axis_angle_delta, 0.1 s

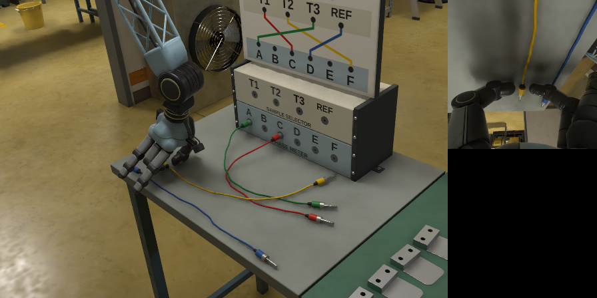R 624 82 10, -13 31 -94, -98 -18 7, 25, tips 0 -25 158, 30 124 157, 0 23 160, -30 125 157. Camera 190 -979 735, 43 74 -52, 83 -55 -10

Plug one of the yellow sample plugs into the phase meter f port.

position: 0.0 0.1 -0.6; rotation: 0.83 -0.54 -0.13 0.3; gripper: 2.5; thumb: 0.0 -0.1 0.1; index: 0.0 0.0 0.0; middle: 0.0 0.1 0.0; ring: 0.0 0.0 0.0
